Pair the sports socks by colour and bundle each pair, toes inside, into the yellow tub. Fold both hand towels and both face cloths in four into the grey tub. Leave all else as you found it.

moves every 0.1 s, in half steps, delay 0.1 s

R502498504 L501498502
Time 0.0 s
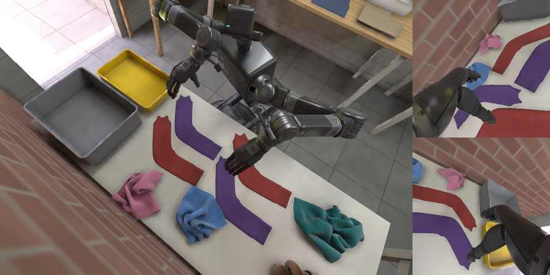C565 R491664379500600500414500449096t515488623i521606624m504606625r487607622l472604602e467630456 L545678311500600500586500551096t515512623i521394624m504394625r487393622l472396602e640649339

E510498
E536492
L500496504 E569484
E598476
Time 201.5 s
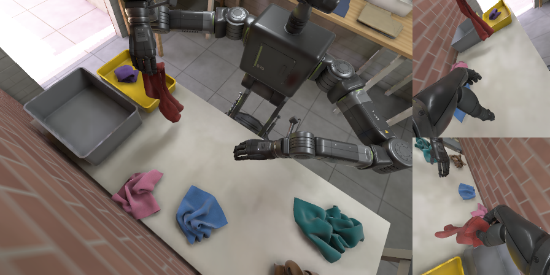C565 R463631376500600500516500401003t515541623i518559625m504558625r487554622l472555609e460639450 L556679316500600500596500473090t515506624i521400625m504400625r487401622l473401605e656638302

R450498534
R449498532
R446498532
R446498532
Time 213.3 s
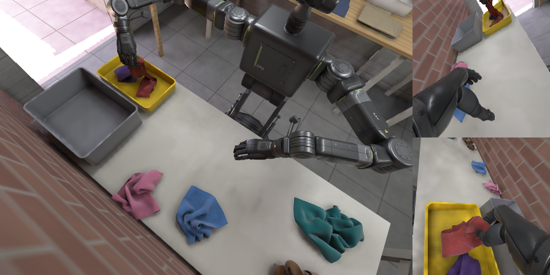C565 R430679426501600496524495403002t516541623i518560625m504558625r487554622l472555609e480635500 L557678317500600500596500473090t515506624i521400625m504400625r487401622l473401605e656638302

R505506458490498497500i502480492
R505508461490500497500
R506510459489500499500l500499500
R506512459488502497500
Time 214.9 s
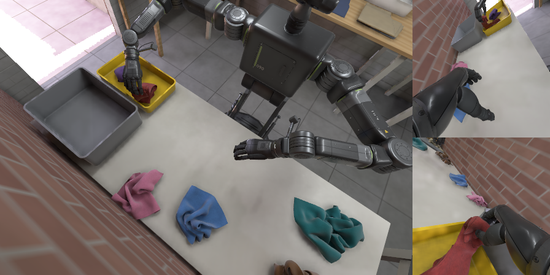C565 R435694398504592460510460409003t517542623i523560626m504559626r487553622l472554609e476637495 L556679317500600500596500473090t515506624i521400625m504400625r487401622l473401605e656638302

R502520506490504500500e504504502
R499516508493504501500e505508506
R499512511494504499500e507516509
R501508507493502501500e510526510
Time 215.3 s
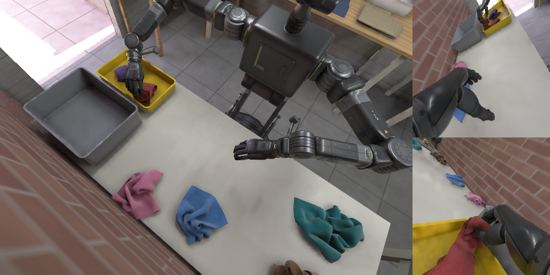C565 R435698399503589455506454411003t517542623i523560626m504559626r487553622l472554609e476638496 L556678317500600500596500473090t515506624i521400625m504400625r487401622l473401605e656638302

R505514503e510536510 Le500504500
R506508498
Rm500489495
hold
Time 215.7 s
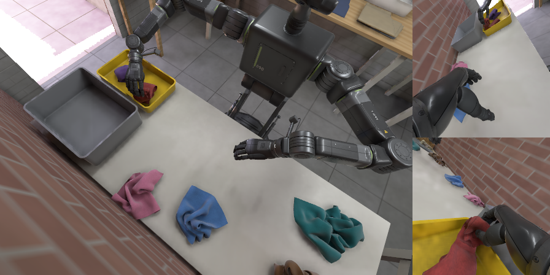C565 R435700400503588452506452412003t517542623i523560626m504559626r487553622l472554609e478643497 L556678317500600500596500473090t515506624i521400625m504400625r487401622l473401605e656638302

hold
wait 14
R503502495497514500500
R503506490494528499500
R504508492493532501500
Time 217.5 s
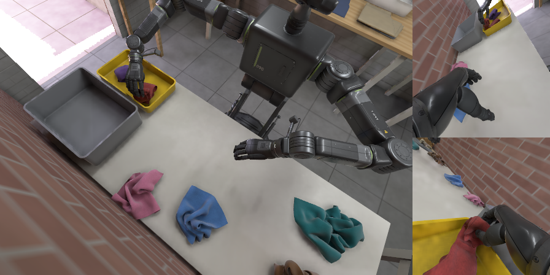C565 R435700399502588452503452413003t517542623i523560626m504559626r487553622l472554609e478643498 L556679317500600500596500473090t515506624i521400625m504400625r487401622l473401605e656638302

R503506495494528502500
R505508496496522501500
R504510499497516500500
R502510503498510501500
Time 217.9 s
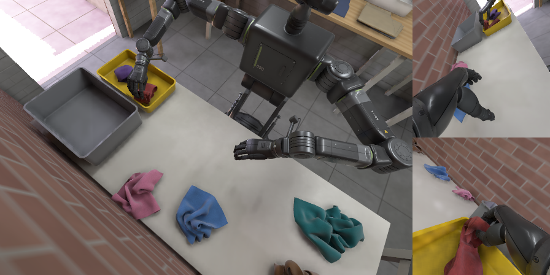C565 R436702398491585449485448416003t517542622i523560626m504559626r487553622l472554609e482647502 L557678317500600500596500473090t515506624i521400625m504400625r487401622l473401605e656638302

R501510507500506503500
R503510513500504500500
R504510518
R504510522500502500500
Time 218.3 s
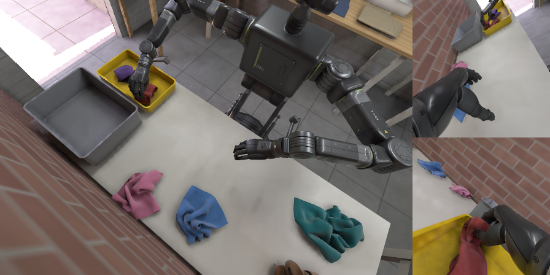C565 R436705400488585449481448417003t516542622i523560626m504559626r487554622l472554609e484649504 L557679317500600500596500473090t515506624i521400625m504400625r487401622l473401605e656638302

R503508523e521518514
R503506520e520518512
R502506519e520516512
R503506520e519516511
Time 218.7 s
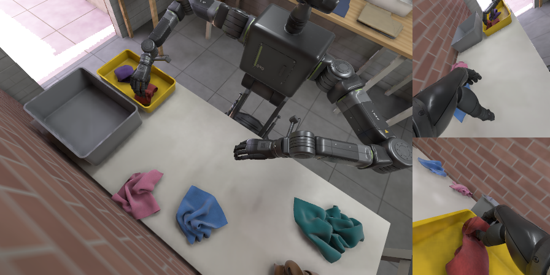C565 R436707405488585449480447417003t516542622i523560626m504559626r487554622l472554609e488652506 L557678317500600500596500473090t515506624i521400625m504400625r487401622l473401605e656638302

R504504522e520514512
R503504523e519512511
R503504523e519512511
R503502523e521514511
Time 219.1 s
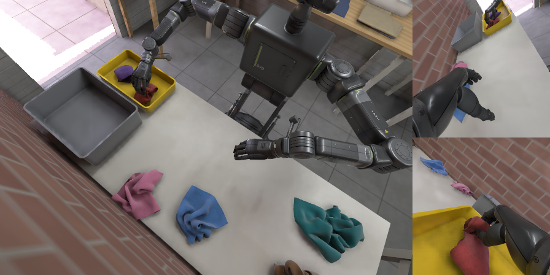C565 R436709409488585449480448417003t516542622i523560626m504559626r487554622l472554609e492655509 L557679317500600500596500473090t515506624i521400625m504400625r487401622l473401605e656638302

R504502522e521514511
R503498513e512508506
hold
hold
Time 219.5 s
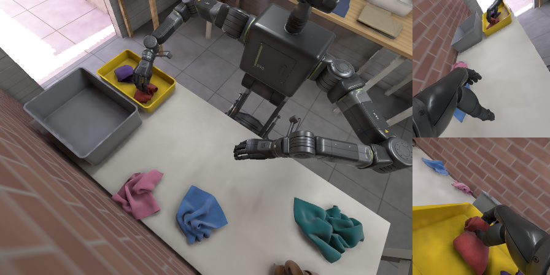C565 R437709414488585449480447417003t516542622i523560626m504559626r487554622l472554609e496657511 L557678317500600500596500473090t515506624i521400625m504400625r487401622l473401605e656638302

hold
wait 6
R502500506
R503504513e514514505
R504504515e517518505
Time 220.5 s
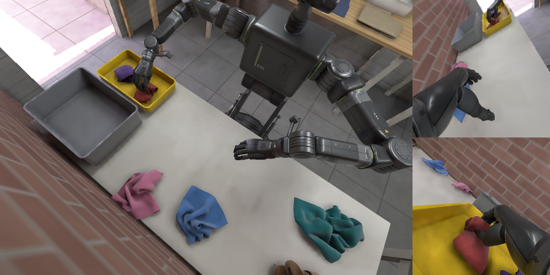C565 R437709414488585449480448417003t516542622i523560626m504559626r487554622l472554609e496657511 L557678317500600500596500473090t515506624i521400625m504400625r487401622l473401605e656638302

R503502510e512514503
R502498506t502521490i497483494m501491496r500500499l500501500e507506502
Rt500505498i497493498m500496498r500504500l500505500e504502502
R501498502t499494501i498499499m500500499r500506500l500505500
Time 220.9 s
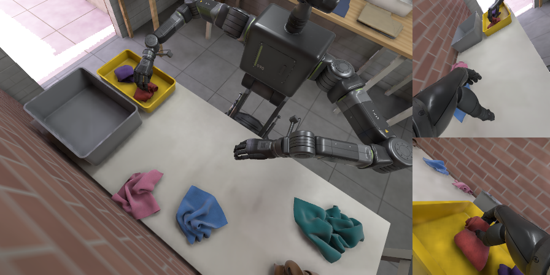C565 R437710417488585449480447417003t516542623i523560626m504559626r487554622l472555609e499660512 L557678317500600500596500473090t515506624i521400625m504400625r487401622l473401605e656638302

R501496502502500499500t499492502i498500500r500506500l500506500
Rt499490502i499503500m500503500r500505500l500506500
R502496499503500500500t499492501
Ri500504499m500505500r500504500l500505500
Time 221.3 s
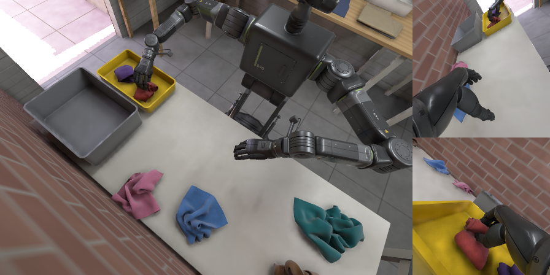C565 R437710417488586450480448417012t515533624i521560626m504560625r487561622l472562609e499659512 L557678317500600500596500473090t515506624i521400625m504400625r487401622l473401605e656638302

R502496499503500500500t500499500i501501500m500502500r500502500l500502500
R501496502504500499500t500497500i501504500m500504500r500505500l500505500
Rt500499500i500502500m500502500r500503500l500503500
R500496500504500499500t500495500i500505500m500505500r500505500l500505500
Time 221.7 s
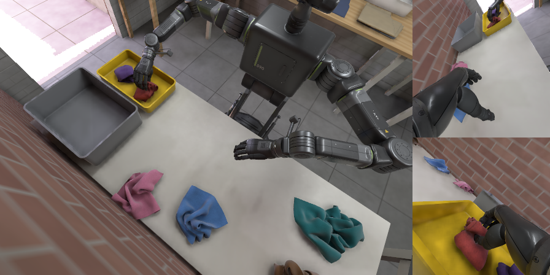C565 R437710418488587451480450416020t515529625i521564625m504564625r487564622l472567610e498658513 L557678317500600500596500473090t515506624i521400625m504400625r487401622l473401605e656638302

R503496500t500499500i500502500m500502500r500501500l500501500
R501494502504500499500t500494500i500506500m500505500r500505500l500505500
R502494503506500498500t500498500i500502500m500501500r500501500l500501500
R501494504509500498500t501494500i500506500m500506500r500506500l500506500
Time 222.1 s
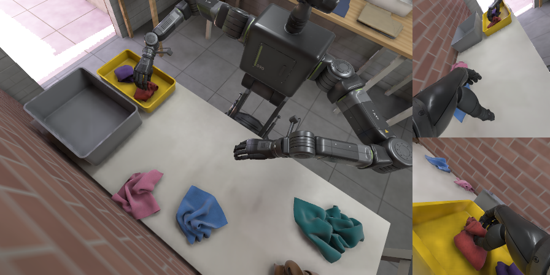C565 R437709418489588454480452414028t514526625i521568625m504568625r487569622l473571610e498655513 L557678317500600500596500473090t515506624i521400625m504400625r487401622l473401605e656638302

R502496506509500498500t501498500i500501500m500502500r500502500l500502500
R502494506510500497500t500493500i500506500m500506500r500506500l500506500
R502494506512500496500t500498500i500501500m500501500r500501500l500501500
R502492506513500497500t500493500i500506500m500506500r500506500l500506500
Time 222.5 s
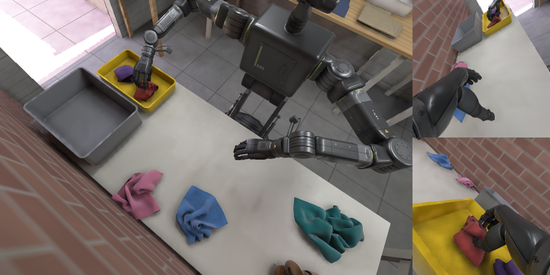C565 R437709420490591459479458412037t515521625i521573625m504573625r487574622l473576610e496651513 L557678317500600500596500473090t515506624i521400625m504400625r487401622l473401605e656638302

R502490503513500497500t500499500i500501500m500501500r500502500l500501500
R501486502515500496500t500494500i500506500m500506500r500507500l500506500
R502480499516500495500t500499500i500502500m500502500r500501500l500501499
R500470497521500494500t500493500i500507500m500507500r500506500l500506499
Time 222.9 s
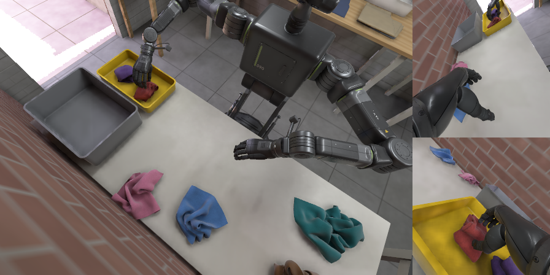C565 R438707422492595468478467408046t515516625i521577625m504578625r487579622l472580610e494644513 L557678317500600500596500473090t515506624i521400625m504400625r487401622l473401605e656638302

R500460497523500494500t500498500i500501500m500501500r500501500l500501500
R502452496523500494500t500493500i500506500m500506500r500506500l500507500
R500448497523500494500t500498500i500502500m500502500r500502500l500502500
R500446497523500494500t500493500i500507500m500507500r500507500l501503500
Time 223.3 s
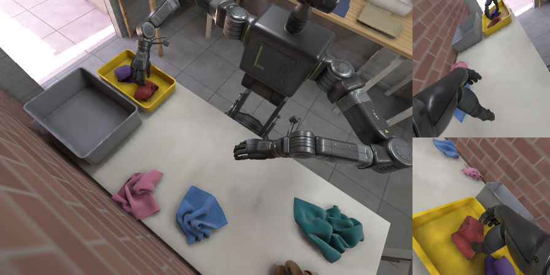C565 R438700422496599483477483404056t515511625i521582626m504582625r487583622l472585609e491637511 L557678317500600500596500473090t515506624i521400625m504400625r487401622l473401605e656638302

R500448497521500494500t500498500i500502500m500502500r501503500l500502500
R500454497515500496500t500493500i500506500m500506500r501507499l500505499
R502458496510500497500l500505498
R507462489r500503500
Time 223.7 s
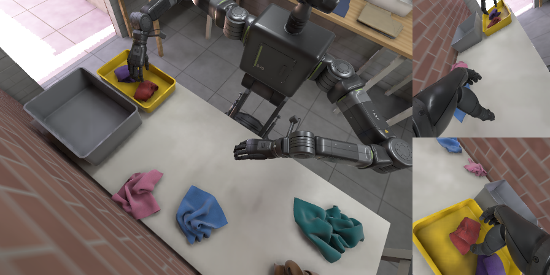C565 R438690422499600497477497403067t515506625i521588626m504588625r488589622l473590609e488635508 L557678317500600500596500473090t515506624i521400625m504400625r487401622l473401605e656638302

R514466482
R526468465
R535470447
R544472433
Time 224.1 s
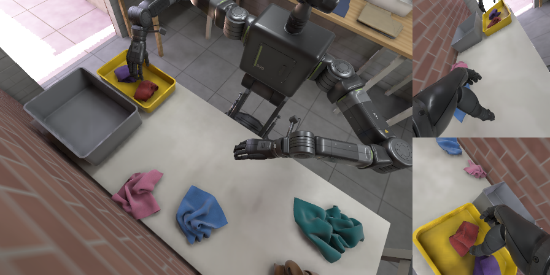C565 R440683419500600500476500403075t515502625i521591626m503591625r488592622l473591608e486635507 L556678317500600500596500473090t515506624i521400625m504400625r487401622l473401605e656638302

R550474425
R557476417
R556480418
R535486447
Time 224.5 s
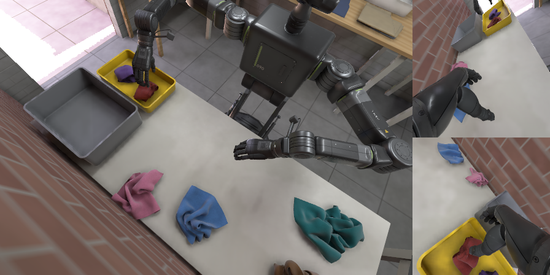C565 R451678404500600500476500403075t515501625i521591626m503591625r488592622l473591608e480635501 L557679317500600500596500473090t515506624i521400625m504400625r487401622l473401605e656638302

hold
hold
R501498502
B501501500
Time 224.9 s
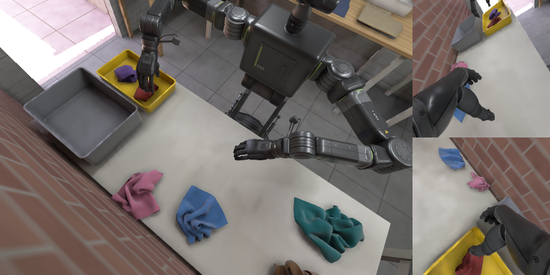C565 R455676397500600500477500403075t515501625i521591626m504591625r488592622l473591608e477635496 L557679316500600500596500473090t515506624i521400625m504400625r487401622l473401605e656638302

B508504500
B520510500
B529515500
B527514500
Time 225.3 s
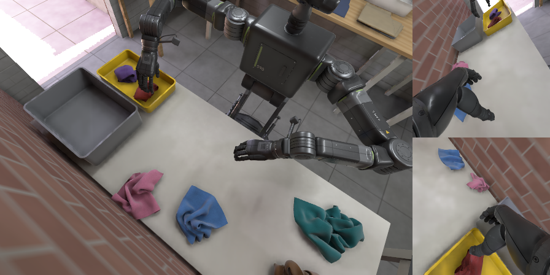C565 R455676395500600499476499403075t515501625i521591626m504591625r488592622l473591608e476635493 L556678314500600499596500473090t515506624i521400625m504400625r487401622l473401605e656638298

B516508500
hold
hold
hold
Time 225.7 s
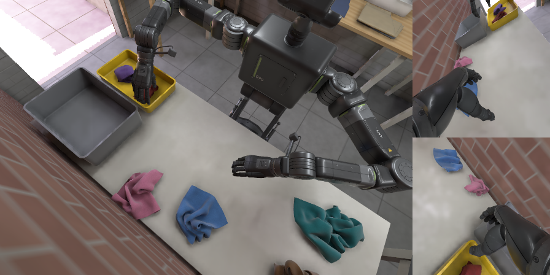C565 R453676383500600501477501403075t515501625i521591626m504591625r488592622l473591608e475635484 L554679302500600501596500473090t515506624i521400625m504400625r487401622l473401605e654638289

hold
hold
hold
hold
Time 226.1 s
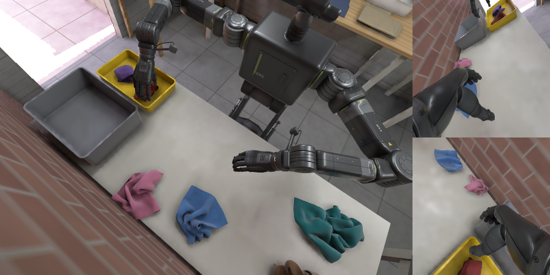C565 R453676386500600500477500403075t515501625i521591626m504591625r488592622l473591608e475635485 L555678305500600500596500473090t515506624i521400625m504400625r487401622l473401605e654638290

hold
hold
hold
L477510464500498500500t500499500i500501500m500501500l499500500
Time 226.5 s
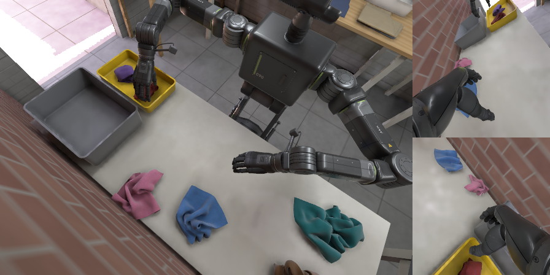C565 R453676385500600500477500403075t515501625i521591626m504591625r488592622l473591608e475635484 L555678305500600500596500473090t515506624i521400625m504400625r487401622l473401605e654638290

L450522430m500501500r500501500
L439528416501496502500t500495501i500503501m500502500
L441528419t500498500i500502500m500502500r500502500l500499500
L448530424500496503500t500496500i500503500e447512494
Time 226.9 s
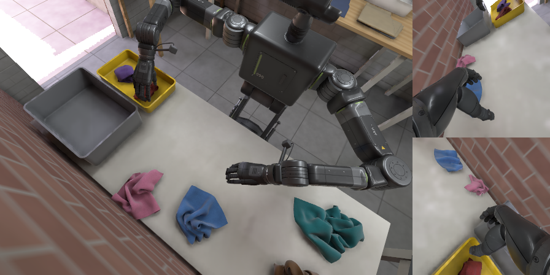C565 R453676385500600500476500403075t515501625i521591626m504591625r488592622l473591608e475635485 L547682294500600501597500475087t515504625i521402625m504401625r488401622l472403606e646640288

L451530431498496501500t500500499i500500499m500502500r500502500l501500500
L455530436498496501500t500498500i500501500l500501500
L459530441t500501500m500501500r500502500l500501500
L462530446498498501500m500501500r500501500l500501500
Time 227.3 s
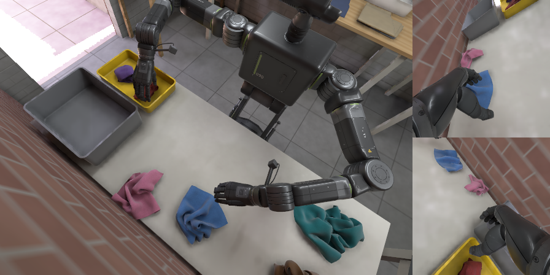C565 R453676385500600500476500403075t515501625i521591626m504591625r488592622l473591608e475635485 L536689279500600501597501477082t515501624i521404625m504404625r488403622l473403606e635643287

L467532452t500501500r500502500l500501501
L472534458498498501500t500495500i500502500m500501500r500501500
L476532466t500498500m500502500r500502500
L479536470t500496500i500502500
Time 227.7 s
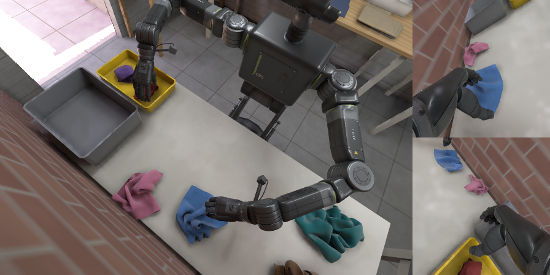C565 R453676385500600500477500403075t515501625i521591626m504591625r488592622l473591608e475635485 L529696268499600501598501478081t515501625i521405626m504405625r488405622l472404607e624648287

L481538472t500491501i500505501m500504500r500502500l500501501
L483542475t500499500i500501500m500501500
L486540478t500496500i500503500m500502500r500502500l500502501e469514509
L490536485t500503499i500497499e478512507
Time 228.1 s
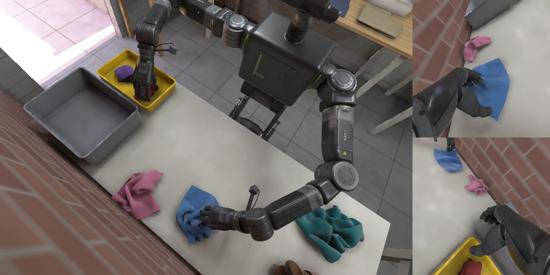C565 R453676385500600500477500403075t515501625i521591626m504591625r488592622l473591608e475635485 L525704262499600501598501479070t515494625i521409626m504408625r488407622l473406607e616652289

L494532489t500503499i500500499e481514508
L499528496498500501500i500499500e489514506
L502522499t500502500
L503518500
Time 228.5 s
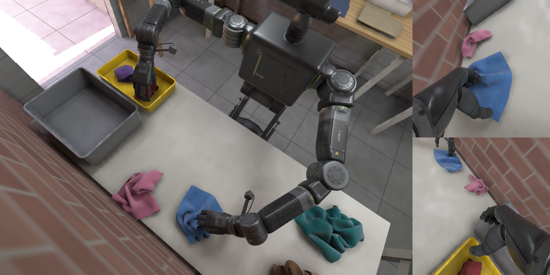C565 R453676385500600500477500403075t515501625i521591626m504591625r488592622l473591608e475635485 L523712259499600501598501478073t515497624i521409625m504409625r488408622l473407608e612655290

L503518500
L503516500
L503516500
L502512499
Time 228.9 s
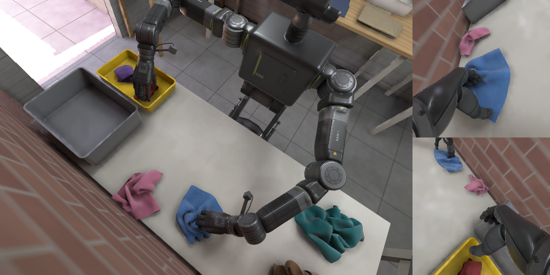C565 R453676385500600500476500403075t515501625i521591626m504591625r488592622l473591608e475635485 L523716260499600500598501479074t515498624i521408626m504409625r488408622l473407608e611657291

L503510500
L503508500l500499500
L503508500t500497500i501502500m500502500r500502500l500502501
L500508500t500494500i500502500r500505500l500505501
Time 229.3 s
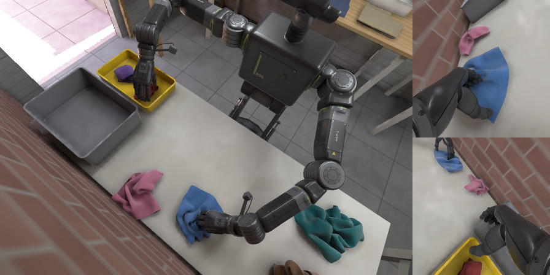C565 R453676385500600500477500403075t515501625i521591626m504591625r488592622l473591608e475635485 L523717259498600500598502479074t515498624i520408626m504409625r488408621l473407608e611658291

L498508501t501483500i500508500m500504500r500505500
L498508501t502471497i500515500m500508499r500505500l500504501
L498508501t502464494i500520499m500512499r500505500l500504500
L498508501t502474494i500519498m500513499r500509500l500509500
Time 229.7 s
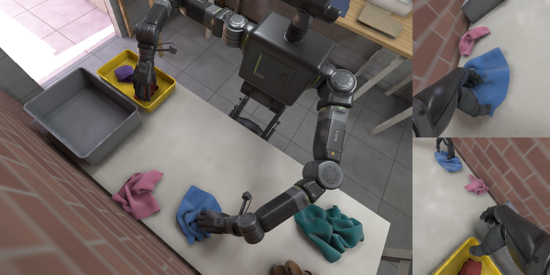C565 R453676386500600500477500403075t515501625i521591626m504591625r488592622l473591608e475635485 L522717260498600500598502479053t516482624i521414625m504414625r488413621l473411609e610658292

L498508501t501489497m500510499r500510500l499508500
L500506500t499504501i500504499m500503500r500505500
L500506500t498515504i500498501m500500501r500503500l500504500
L500506500t498524505i500491502m500494502r500498500l500499500
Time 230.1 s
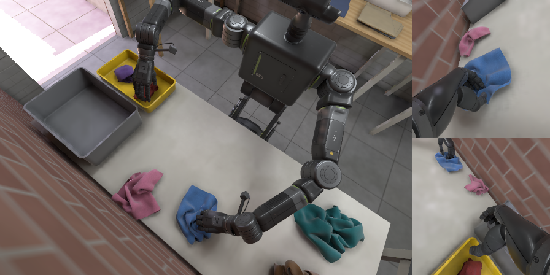C565 R453676385500600500476500403075t515501625i521591626m504591625r488592622l473591608e475635485 L520717260498600500598502478017t517460620i521430624m504427624r488423621l472419609e609658292

L498506501t499518504i500494502m500499501r499501500l500503500
L498506501t499515502i500493501m500498500r499500500l500501500
L497508502t500507501i501497501m500503500r500503500l500504500
L497508502t500504500l500504500
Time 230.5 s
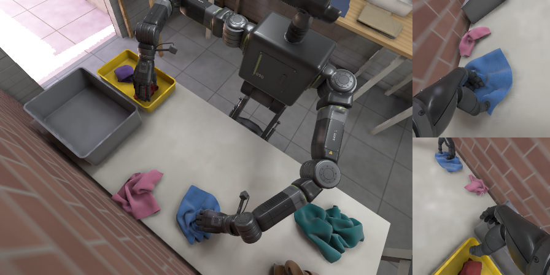C565 R453676385500600500477500403075t515501625i521591626m504591625r488592622l473591608e475635484 L520717260498600500598502479042t515482625i521426625m504424625r487424621l473421609e608658292

L497508502t500497500i500501500r500503500l500505500
L497508502t501492499i500503500r500505500l500506500
L496508501t502478496i500509498m500504499
L497508500t503467490i500515496m500508497r500504500l500504500
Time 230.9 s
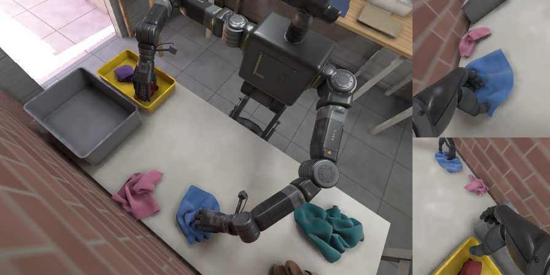C565 R453676385500600500477500403075t515501625i521591626m504591625r488592622l473591608e475635484 L518717260498600500598502479040t515483625i521428625m504426625r488428621l473426609e607658293

L498508501t503467488i499517495m500510497r500503500l500504500
L498506501t502478491i499514496m500509498r500504500l500505500
L498504501t502487495i499512497m500507499r500505500l500506500
L497504502t502486494i500513497m500506499r500505500l500506500
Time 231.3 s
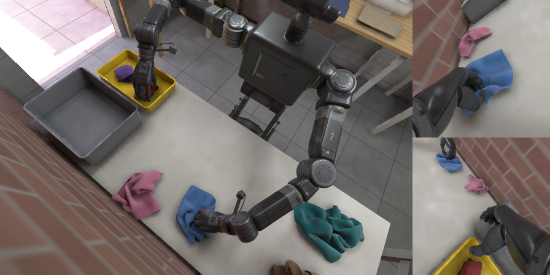C565 R453676385500600500476500403075t515501625i521591626m504591625r488592622l473591608e475635485 L517718261498600500598502479004t516456618i520438623m504435623r488434621l473431609e605658293

L497506502t502485494i500514496m500507499r500505500l500506500
L498506501t502483492i500515495l500505500
L498506501t502482492i499516495m500507498r500503500l500504500
L496506501t502481492m500507498r500503500l500504500
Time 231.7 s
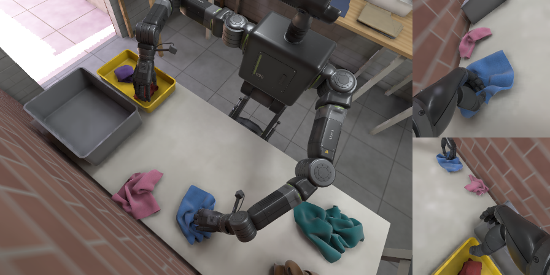C565 R453676385500600500477500403075t515501625i521591626m504591625r488592622l473591608e475635485 L516717261498600500598502478003t517457619i521439624m504438624r488439621l472437609e604658293

L496506501t502480491i499517494m500508497r500503500
L497508502i500518493r500503500l500503500
L497508502t503479490i500519493m501508497r500503500l500503500
L497508502r500503500
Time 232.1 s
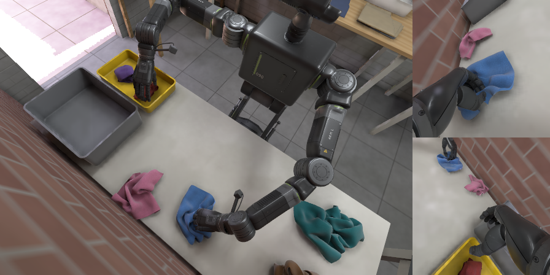C565 R453676385500600500477500403075t515501625i521591626m504591625r488592622l473591608e475635485 L515717261498600500598502479003t516457620i521439625m503440624r487441622l472440609e603658294

L497508502m501508497
L498508501t502478489i498519493m500509497r500503500
Lt502477489l500501500
Lr500502499
